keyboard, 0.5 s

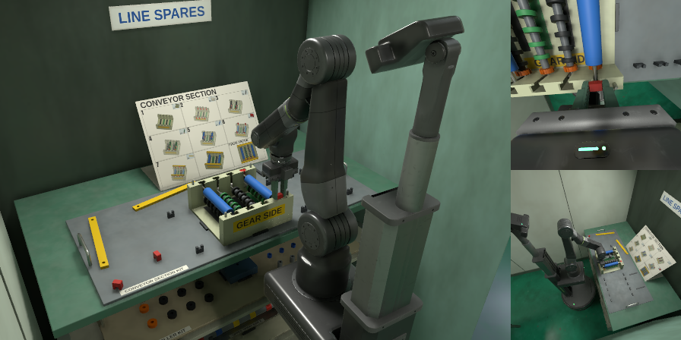R 88 749 1188, 0 100 0, 83 0 55, 23. Base. Camera 873, 1 49 87, 100 -1 0

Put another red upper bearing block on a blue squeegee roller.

> z13
